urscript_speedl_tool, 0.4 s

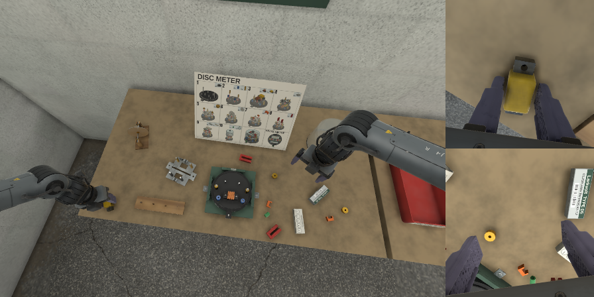R 307 697 225, 0 100 0, 75 0 -66, 94. L -461 811 128, 0 100 0, 93 0 36, 38. Base. Head 7 66. Camera 835, 0 91 41, 100 0 0

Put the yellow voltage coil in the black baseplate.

speedl(in_tool([0.000, 0.000, 0.000, 0.00, 0.00, 0.00]), a=5) # right
rq_move(0) # right
speedl(in_tool([0.002, 0.002, -0.016, 0.00, 0.00, 0.00]), a=5) # left
rq_move(191) # left
set_base([0.000, 0.000, 0.000])
set_head([0.00, 0.00])
